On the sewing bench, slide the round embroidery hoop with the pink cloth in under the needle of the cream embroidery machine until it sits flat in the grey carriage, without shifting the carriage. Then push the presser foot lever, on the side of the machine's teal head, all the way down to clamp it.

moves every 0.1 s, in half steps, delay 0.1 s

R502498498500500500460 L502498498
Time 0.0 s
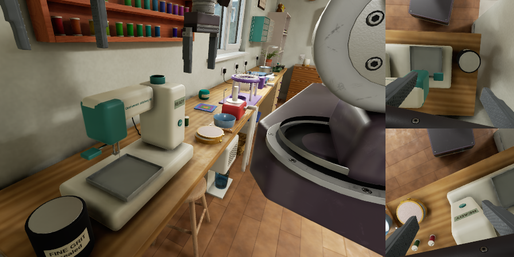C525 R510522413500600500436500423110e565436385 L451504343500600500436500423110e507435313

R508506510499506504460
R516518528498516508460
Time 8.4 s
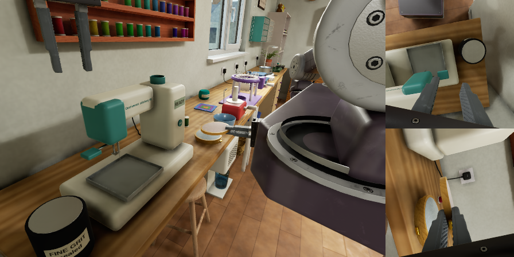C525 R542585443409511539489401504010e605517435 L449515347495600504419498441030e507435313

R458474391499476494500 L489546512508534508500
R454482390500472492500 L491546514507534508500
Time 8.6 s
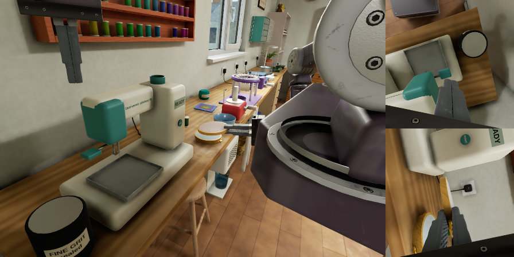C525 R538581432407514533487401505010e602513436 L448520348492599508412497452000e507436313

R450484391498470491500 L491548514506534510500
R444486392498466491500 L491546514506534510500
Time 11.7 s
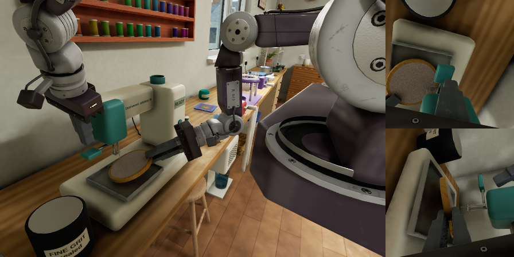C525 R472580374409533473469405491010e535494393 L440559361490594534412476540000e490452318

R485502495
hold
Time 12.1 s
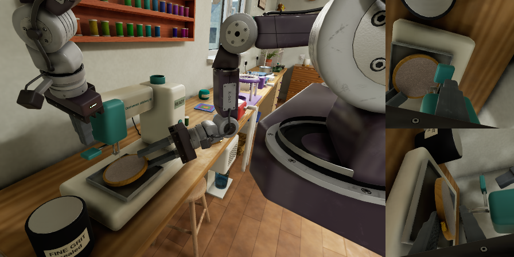C525 R469581373409533473468406491034e534495391 L440559361490594534412476540000e490452318

R504508501505500485500
R506514499508500471500
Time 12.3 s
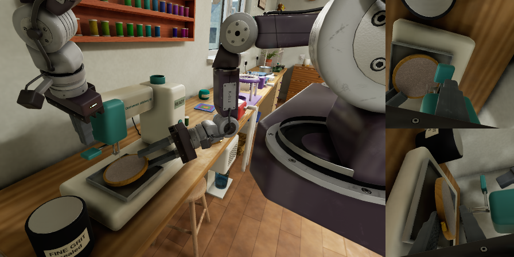C525 R469581373410535473467406490034e534495391 L440559361490594534412476540000e490452318

R506514499510500463500
R506512501512500462500
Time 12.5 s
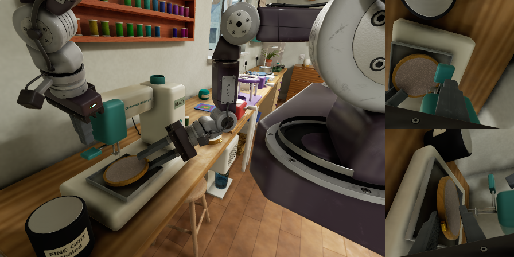C525 R470583373415546475456411487034e533490389 L440559361490594534412476540000e490452318

R504510501512500462500
R504508499510500461500
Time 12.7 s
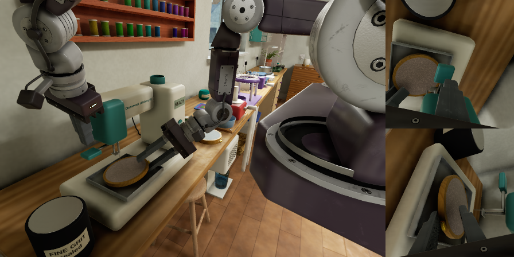C525 R470585373422559477444419483034e534483387 L440559361490594534412476540000e490452318

R504506499510500461500
R506502501512500464500
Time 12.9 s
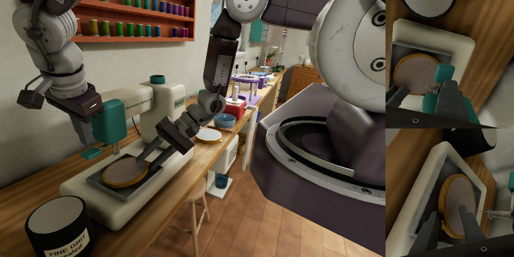C525 R470585373432570479433428480034e534478384 L440559361490594534412476540000e490452318

R515492507510500473500
R521482509506500483500
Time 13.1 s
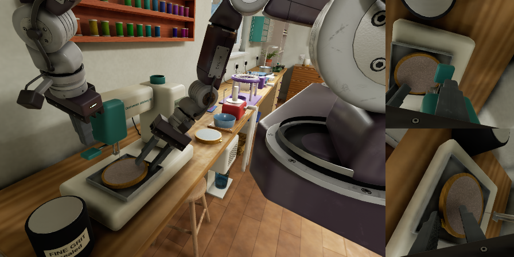C525 R470586373441579482425438477034e534474381 L440559361490594534412476540000e490452318

R517484506
hold
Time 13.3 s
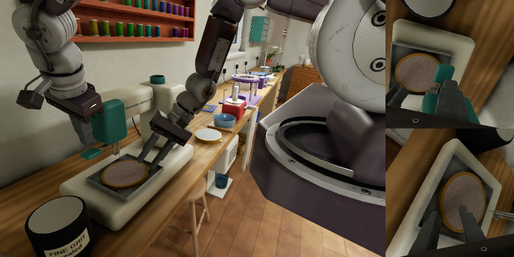C525 R472584374445582483422442477034e535470380 L440559361490594534412476540000e490452318

hold
hold
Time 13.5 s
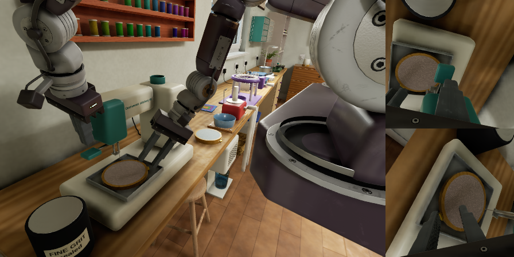C525 R473583374445582483422443477034e536469380 L440559361490594534412476540000e490452318

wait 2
R504498499
hold
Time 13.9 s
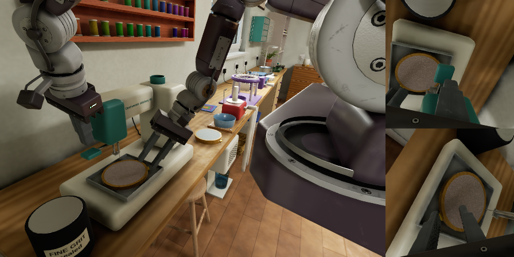C525 R473583374445582483422443477034e536469380 L440559361490594534412476540000e490452318

R502498498
hold
hold
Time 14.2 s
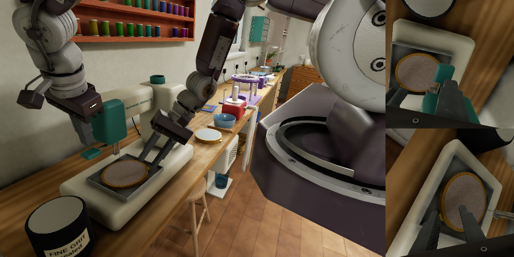C525 R473583374445582483422443477034e536469380 L440559361490594534412476540000e490452318

R518484504 L504512501
R535468510 L504528501
R546458512 L504534501
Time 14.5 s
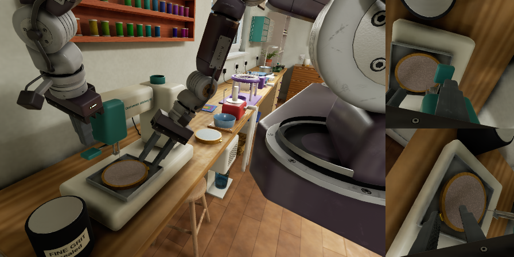C525 R474582374445582483422443477034e536468380 L440560361490594534412476540000e490452319

R552454513500500500526 L504532501
R554452516 L504530499
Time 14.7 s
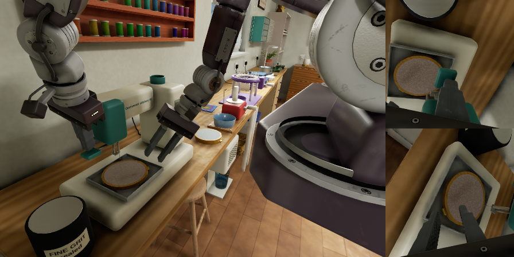C525 R478578376445582484422442477034e539463382 L440564361490594534412476540000e488455319

R554452514 L504532499
R548458513 L502532498
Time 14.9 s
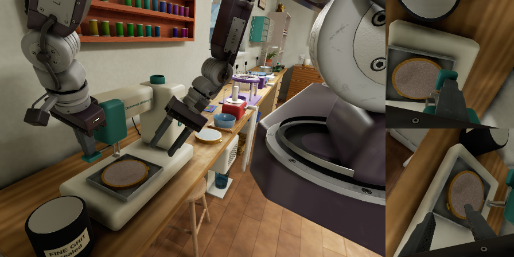C525 R484573377445582484422442477060e543457383 L441568361490594534412476540000e487457320

R541466511 L502530498
R525480506 L502528498
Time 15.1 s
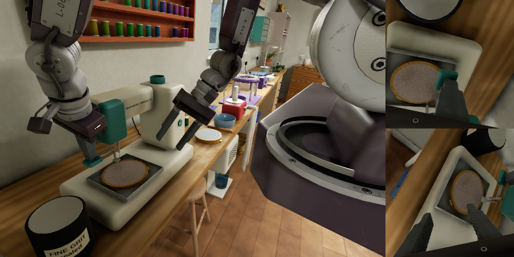C525 R489568379445582484422442477060e547452384 L441571361490594534412476540000e486459320

R510492500 L502522498
L502498498
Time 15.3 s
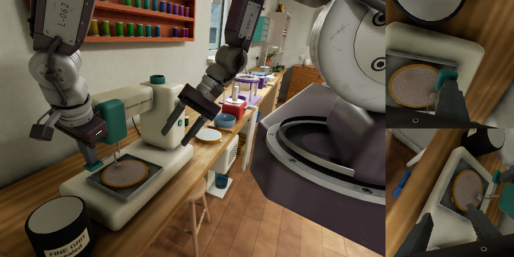C525 R492566380445582484422442477060e549450384 L441574361490594534412476540000e484461321

L502468498
L502438498
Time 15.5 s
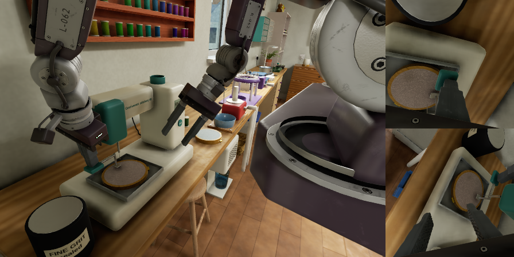C525 R492566380445582484422443477060e549449384 L441575361490594534412476540000e484462321

L505422495500502500540
L508416490500502500540
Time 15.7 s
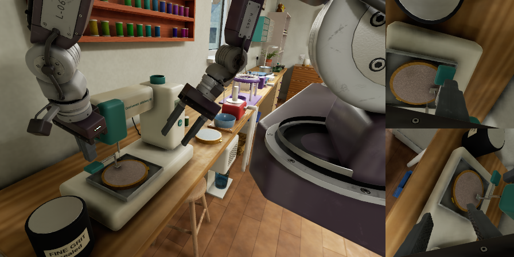C525 R492566380445582484421443477060e549450384 L440569361490594534412476540000e486457320

L507420485500500500540
L505434485500500500540
